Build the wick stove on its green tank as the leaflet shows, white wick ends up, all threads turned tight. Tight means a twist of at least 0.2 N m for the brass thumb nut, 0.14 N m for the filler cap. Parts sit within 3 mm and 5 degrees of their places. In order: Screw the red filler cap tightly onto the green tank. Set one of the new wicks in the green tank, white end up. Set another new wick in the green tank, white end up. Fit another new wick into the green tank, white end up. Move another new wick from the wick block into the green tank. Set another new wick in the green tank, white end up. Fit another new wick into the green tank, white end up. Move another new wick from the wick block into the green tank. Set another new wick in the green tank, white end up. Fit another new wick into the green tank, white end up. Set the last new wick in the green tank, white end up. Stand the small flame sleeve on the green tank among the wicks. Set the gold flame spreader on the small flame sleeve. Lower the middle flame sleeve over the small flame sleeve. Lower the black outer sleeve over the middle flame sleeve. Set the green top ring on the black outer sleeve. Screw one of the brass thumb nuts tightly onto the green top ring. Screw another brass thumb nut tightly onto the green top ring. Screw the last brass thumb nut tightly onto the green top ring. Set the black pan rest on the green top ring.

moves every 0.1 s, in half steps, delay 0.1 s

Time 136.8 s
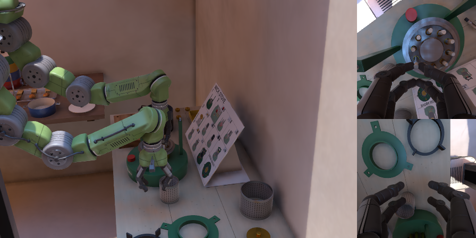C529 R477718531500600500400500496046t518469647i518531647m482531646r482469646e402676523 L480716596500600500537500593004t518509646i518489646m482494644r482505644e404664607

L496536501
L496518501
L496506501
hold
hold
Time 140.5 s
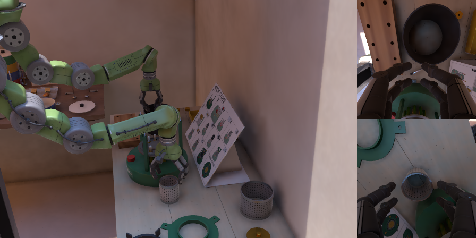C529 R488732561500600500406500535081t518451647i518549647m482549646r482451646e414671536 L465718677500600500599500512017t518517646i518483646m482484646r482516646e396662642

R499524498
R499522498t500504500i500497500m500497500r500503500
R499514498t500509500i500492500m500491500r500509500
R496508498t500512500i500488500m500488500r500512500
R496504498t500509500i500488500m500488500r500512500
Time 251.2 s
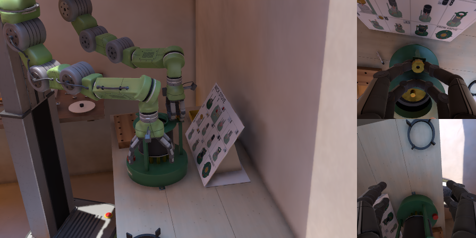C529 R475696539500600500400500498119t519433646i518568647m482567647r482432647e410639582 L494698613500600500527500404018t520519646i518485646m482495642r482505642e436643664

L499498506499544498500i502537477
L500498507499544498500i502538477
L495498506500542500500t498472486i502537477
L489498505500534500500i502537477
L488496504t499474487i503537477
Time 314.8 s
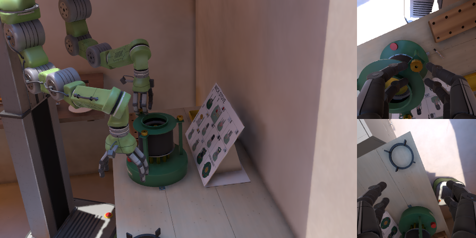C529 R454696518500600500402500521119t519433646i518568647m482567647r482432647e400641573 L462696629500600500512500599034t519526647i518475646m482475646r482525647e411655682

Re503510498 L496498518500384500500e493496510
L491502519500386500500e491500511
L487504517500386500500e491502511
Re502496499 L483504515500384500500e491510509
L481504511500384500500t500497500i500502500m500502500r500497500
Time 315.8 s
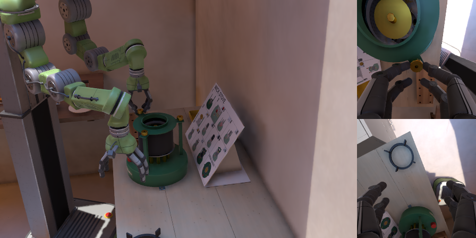C529 R454696518500600500402500521119t519433646i518568647m482567647r482432647e400642573 L457697634500600500401500483021t519518647i518481647m482484646r482515646e407661687

Lt500484493i500522490m500518492r500482491
L500498503498508501500t500483494i500523491m500512495r500487495
L506498501498546501500
L511498502500588500500
Re503502498 L514498499500612500500t500484493i500524490e508470497
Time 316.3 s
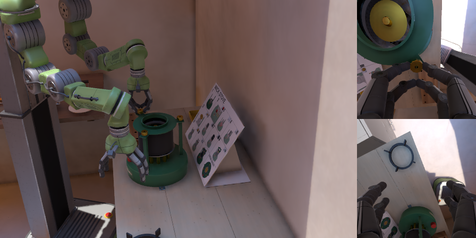C529 R454696518500600500402500521119t519433646i518568647m482567647r482432647e400642573 L457697634499600500400499504018t519516647i518482646m482494642r482505642e407660687

L515498494500616500500
L513498491499616498500
L510498490499616498500
L506498488500616500500
L502498486500616500500
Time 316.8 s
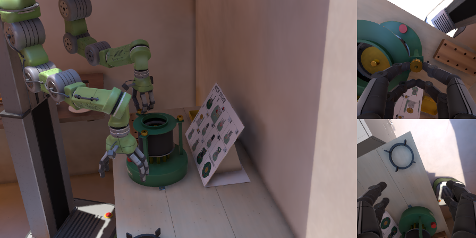C529 R454696518500600500402500521119t519433646i518568647m482567647r482432647e400642573 L462697631500600500452500588018t519516646i518482646m482494642r482505643e409654685

L498498484498616501500
L494498485498614501500
L491498487500616500500
L486498488499616498500
L483498490500616500500e498498494
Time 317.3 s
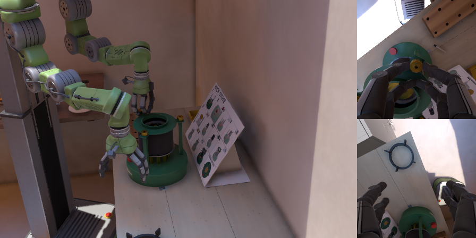C529 R454696517500600500402500521119t519433646i518568647m482567647r482432647e400642573 L462697627500600500552500586018t519516646i518482646m482494642r482505643e410648683

L481498494500614500500e496504495
L480498497500614500500e496504498
L478498501500616500500e493504500
L476498505500616500500e492506503
Re503498498 L479498508500616500500e494510502
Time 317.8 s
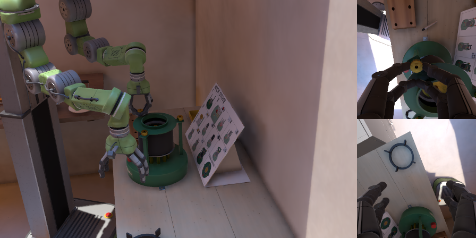C529 R454696517500600500402500521119t519433646i518568647m482567647r482432647e400642573 L457697624500600500600500499018t519517647i518483646m482494642r482505643e408649683

L481498511501614502500e492508506
L482498516500614500500
L486498518500616500500
L488498521500616500500
L492498523500614500500
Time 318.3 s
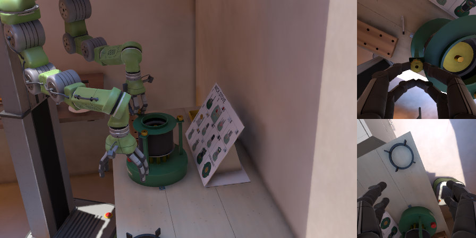C529 R454696517500600500402500521119t519433646i518568647m482567647r482432647e400642573 L453697626500600500550500413018t519517647i518483646m482494642r482505643e405649685

L496498522502614499500
L501498522502614499500
L504498522500614500500t500487495i500517493m500508496r500492496
L507498520500616500500t500496499i500506498m500503499r500497499
L509498516499600498500t500501500i500499500m500499500r500501500
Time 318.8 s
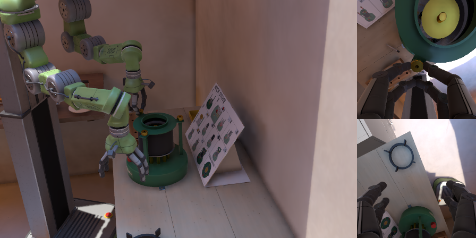C529 R454696518500600500402500521119t519433646i518568647m482567647r482432647e400642573 L453697631499600500451500413018t519518647i518483646m482494642r482505643e403648688

L502498506499524498500t500501500i500499500m500499500r500501500
L492500496500440500500t500502500i500498500m500498500r500502500
L489498488500394500500i500498500m500498500r500502500
L492494486500384500500t500505499i500494500m500492501r500508501
L497492485500384500500t500507499i500494500m500488502r500514502
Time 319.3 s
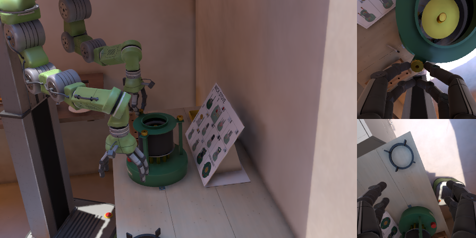C529 R454696518500600500402500521119t519433646i518568647m482567647r482432647e400642573 L453697630500600500470500404025t519521647i518480647m482491643r482508643e404651688

L499494486500386500500t500505500i500496500m500488503r500514503
L502496486500386500500t500501500m500491502r500510502
L505498486500384500500t500498500m500494502r500506502e513504483
L509498489500384500500e512496486
Re502498499 L511498492500386500500e515500487
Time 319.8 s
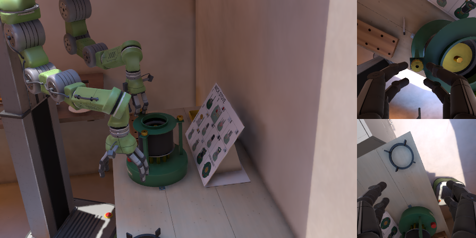C529 R454696517500600500402500521119t519433646i518568647m482567647r482432647e400642573 L454696626500600500575500434034t519525647i518475647m482476646r482524647e407654683

Re502498499 L512500496498386501500r500501500e515504487
L516498498500384500500m500499500e511498492
L517498503500384500500
L516498505499384498500e511502495
L515500511500384500500r500504501e509500499
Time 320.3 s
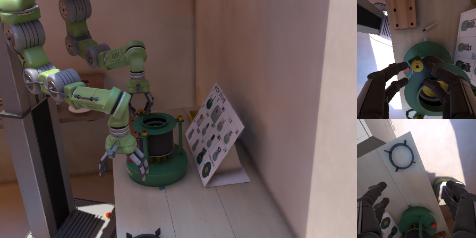C529 R454696517500600500402500521119t519433646i518568647m482567647r482432647e400642573 L458696625500600500598500520033t519525647i518475647m482475647r482523646e410655681

L514498512500386500500r500502500e508496501
L511498515500386500500r500501500e505500504
L507498517500384500500e504500505
L504500519500384500500e502502506
L503498520500384500500e500502507
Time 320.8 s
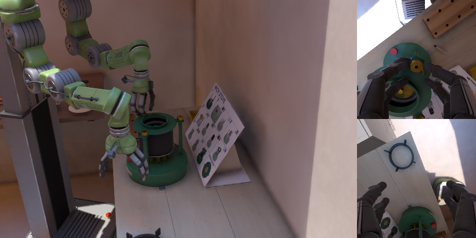C529 R454696518500600500402500521119t519433646i518568647m482567647r482432647e400641573 L461696628500600500522500598033t519525647i518475647m482476646r482525647e411655682

L500500520500386500500e499504508
L496500518500386500500e494500509
Re503506498 L491502519500384500500e491500511
L486502518500384500500e491504511
Re503504498 L483504515500384500500e493516508
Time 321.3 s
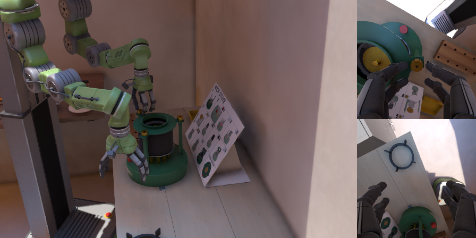C529 R454696518500600500402500521119t519433646i518568647m482567647r482432647e400642573 L461696632500600500435500576033t519525647i518475647m482475646r482525647e409655685

L483504510500384500500t500497500i500503500m500502500r500497500
L481504509500384500500t500492500i500509500m500508500r500492500
L484500505500394500500t500491500m500509500r500491500
L488500501500432500500t500496499i500507498m500507498r500493498
L494498502t500491496i500514494m500513495r500487495
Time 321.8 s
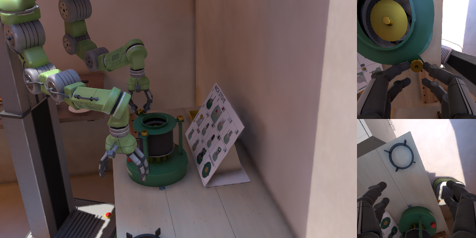C529 R454696518500600500402500521119t519433646i518568647m482567647r482432647e400642573 L457697634500600500401500487021t519518647i518481647m482482646r482518647e407661687

L497498502500496500500t500486493i500522490m500519491r500481491
Lt500485494m500517493r500483493
L500496503500508500500t500483492i500526488m500514493r500486493
L505496504500546500500t500475487i500536479m500521487r500478487
L511498502498588501500i500537478m500522486r500477486
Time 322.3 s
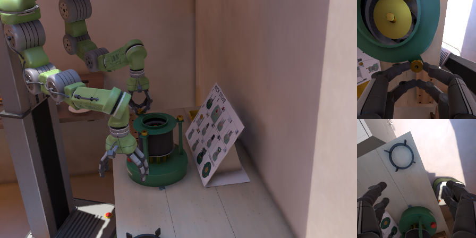C529 R454696518500600500402500521119t519433646i518568647m482567647r482432647e400642573 L457697634500600501401500488018t519517645i518483646m482495641r482506641e407662686

Re503502498 L514498499498612501500t499473486i500539477m500524485r500475485e508472497
L514496495500616500500
L511496492499616498500
L509496491499616498500
L506496488498614501500
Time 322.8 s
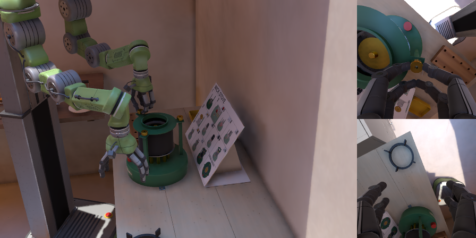C529 R454696518500600500402500521119t519433646i518568647m482567647r482432647e400643573 L461697632500600500435500576017t518516645i518483646m482495641r482505641e409656686

L502496486498614501500
L499496486500616500500
L495496486500616500500
L491496487500616500500
L486496488498616501500
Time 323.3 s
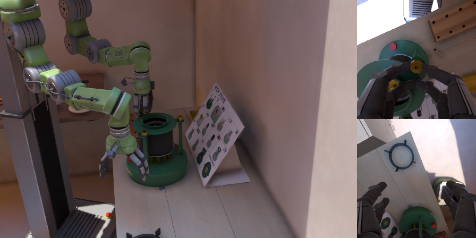C529 R454696517500600500402500521119t519433646i518568647m482567647r482432647e400643573 L462698627500600501533500594017t518516645i518483646m482495641r482505641e410650683

L484496492498614501500e498492494
L482498493500614500500e498500494
L480496497500616500500e496502495
L478496501500616500500e493502500
L478498504500616500500e491504504
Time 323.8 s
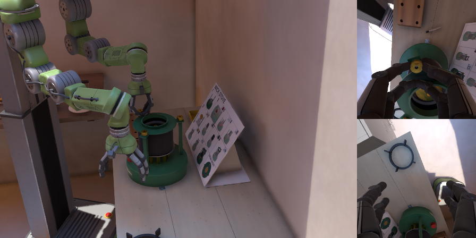C529 R454696517500600500402500521119t519433646i518568647m482567647r482432647e400643573 L458698624500600500598500520017t518516645i518483646m482495641r482505641e409649682

L479496508500614500500e491506504
Re503498498 L479496513500614500500t501473486i499539477e492510506
Re503496498 L482498516500614500500i499539477e493512508
L486498518500616500500i499539477e491506509
Re503496498 L488496521500616500500i498539477e494506509
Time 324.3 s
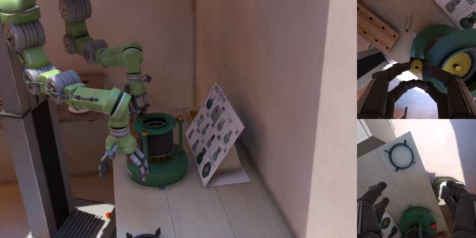C529 R454696517500600500402500521119t519433646i518568647m482567647r482432647e400642573 L454698626500600500559500419017t519516645i518483646m482495641r482505641e405651685

L492496523500614500500i498539477
L496498522502614499500i498539477
L499498523500614497500i498539477
L504498522499614498500t500479490i499531484m500519489r500481489
L507498520500616500500t500493497i500511496m500507497r500493497
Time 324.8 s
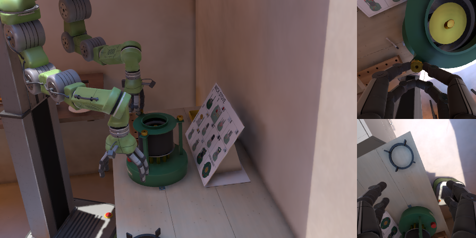C529 R454696518500600500402500521119t519433646i518568647m482567647r482432647e400642573 L453698630500600500470500405017t519517646i518483646m482495641r482505641e403649688

L509496516500600500500t500501500i500499500m500499500r500501500
L502498506500520500500t500501500
L492498496500434500500t500501500i500499500m500499500r500501500
L489496488500390500500t500501500i500498500m500499500r500502500
L491494484500380500500t500504500i500494500m500492501r500508501
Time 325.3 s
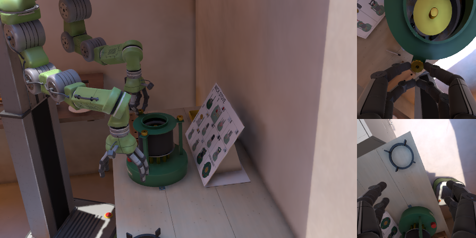C529 R454696518500600500402500521119t519433646i518568647m482567647r482432647e400642573 L453697631499600500463500407024t519521646i518481646m482492642r482507642e404651688

L498492484500378500500t500506500i500493500m500488503r500513503
L501494484500378500500i500495500m500487504r500513504
L504496485500378500500t500501500i500498500m500490503r500510503
L506498488500380500500m500494502r500506502e514504482
L510498490500380500500m500496501r500504501e512494486
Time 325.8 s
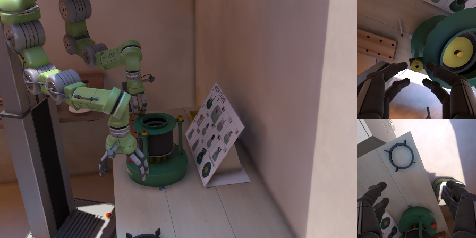C529 R454696518500600500402500521119t519433646i518568647m482567647r482432647e400642573 L454696626500600500557500418035t519526646i518475646m482478646r482521646e406656684

L512498493500378500500e513494488
Re503500498 L515498497500378500500e515502487
L516500501500380500500r500501500
L518498504500378500500e514502492
L518498507500378500500e510494497
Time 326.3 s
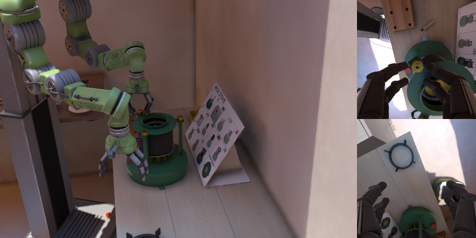C529 R454696518500600500402500521119t519433646i518568647m482567647r482432647e400642573 L458696625500600500599500512034t519525646i518475646m482476646r482522646e409656681

L514498512500378500500e507496502
L512500516500380500500e505502504
L509498519499380498500e504502505
L506498518500378500500e502500506
L503498520500378500500e500502507
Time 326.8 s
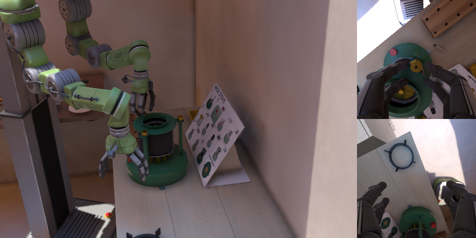C529 R454696518500600500402500521119t519433646i518568647m482567647r482432647e400641573 L461696628499600500524500597034t519525646i518475646m482477646r482525646e411655682

L503498520500378500500e499502508
L494504519500378500500e494504512
L491504519500378500500e491504511
L486504518500380500500e491508511
L482504516500380500500t500498500i500502500m500502500r500498500e490512510
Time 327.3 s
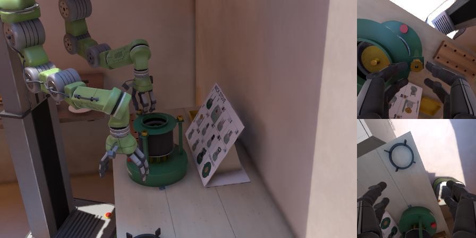C529 R454696517500600500402500521119t519433646i518568647m482567647r482432647e400641573 L461697632500600500432500574034t519525646i518475646m482476646r482525646e409656685

L480502510500378500500t500492500i500508500m500508500r500492500
L481500509500386500500t500489500i500511500m500511500r500489500
L488498504500428500500t500498499i500503499m500503499r500496499
L494500502500472500500t500491496i500515494m500515494r500485494
Lt500481491i500529485m500526486r500473486
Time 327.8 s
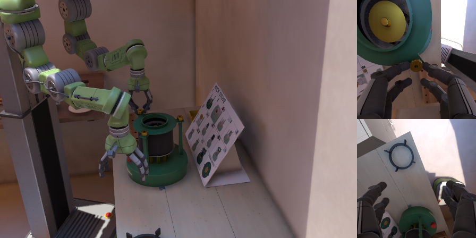C529 R454696518500600500402500521119t519433646i518568647m482567647r482432647e400642573 L457697634500600500400500496022t519518646i518480646m482484646r482516646e407661687

Lt500474486i500538478m500534479r500466479
L500498503500508500500i500536480m500524486r500476485
L506498501500548500500t500473486i500538479m500525485r500475485
L513498501500590500500
L515498497500612500500t499474487
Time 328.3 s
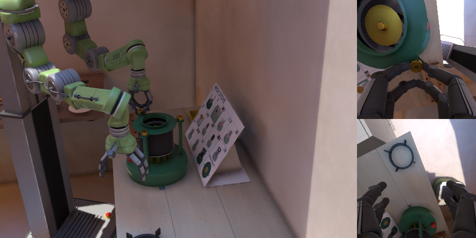C529 R454696518500600500402500521119t519433646i518568647m482567647r482432647e400642573 L458698633500600500402500518017t519516645i518482645m482495641r482505641e407660686

L512498493500616500500
L510498490500616500500
L508498487498616501500
L505498486498616501500
L499498486499616498500
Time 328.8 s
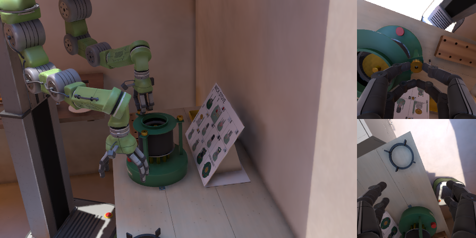C529 R454696518500600500402500521119t519433646i518568647m482567647r482432647e400642573 L462698631499600500466499594017t518516645i518483645m482495641r482505641e409655685

L497498485499616498500
L492498486500618500500
L488498487500616500500
L485498489500616500500
L482498493500616500500
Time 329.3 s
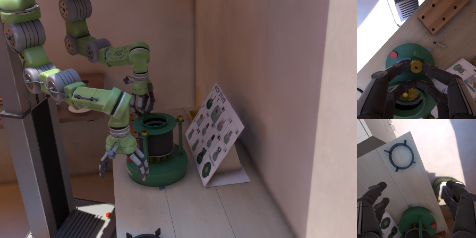C529 R454696517500600500402500521119t519433646i518568647m482567647r482432647e400642573 L461698626500600500564500577017t518516645i518483645m482495641r482505641e410650683

L479498495500616500500
L480498500500616500500
L478498504500616500500
L479498508500616500500
L480498510500612500500
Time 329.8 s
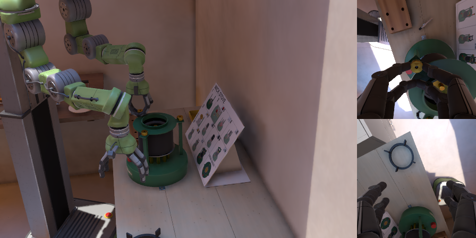C529 R454696517500600500402500521119t519433646i518568647m482567647r482432647e400642573 L457698624500600500598500483017t518516645i518483646m482495641r482505641e407645683

L485498511500586500500t501473486i499537478
L490498510500556500500i499537478
L493498510500542500500i499537478
L493498510500538500500i499537478
L493498510500538500500i499537478
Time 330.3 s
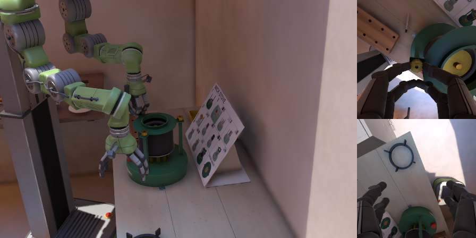C529 R454696517500600500402500521119t519433646i518568647m482567647r482432647e400642573 L454698626500600500569500427017t519516645i518483645m482495641r482505641e405645685

L495498511500536500500i499537478
L495498511500536500500i499537478
L495498511502538499500i499537478
L495498511502538499500i499537478
L495498511500538500500i499537478
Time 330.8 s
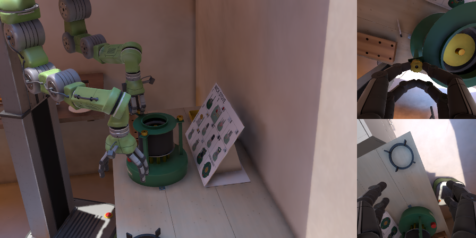C529 R454696517500600500402500521119t519433646i518568647m482567647r482432647e400642573 L453698627500600500537500407017t519516645i518483645m482495641r482505641e404646686

L497498512500538500500i499537478
L497498512500538500500i499537478
L498498511500538500500i499537478
L498498511500538500500i499537478
L498498511499538498500
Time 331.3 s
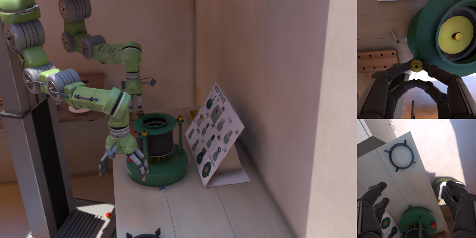C529 R454696517500600500402500521119t519433646i518568647m482567647r482432647e400642573 L453698629499600500503500400017t520516645i518483645m482495641r482505641e404647687

L498498511499538498500
L501498512502538499500
L500498510502538499500
L500498510500528500500
L500498507500520500500
